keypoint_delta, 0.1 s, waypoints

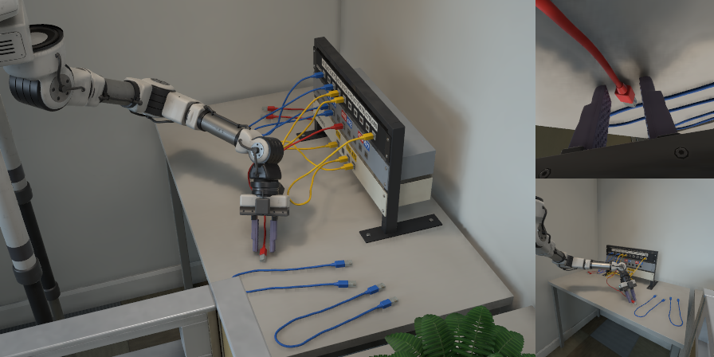R -53 1095 1255, -5 81 -58, 99 -3 -13, 29. Base. Camera 1111, -2 58 81, 100 4 0

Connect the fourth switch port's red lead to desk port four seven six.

R483499502540503495527489497 B500500500
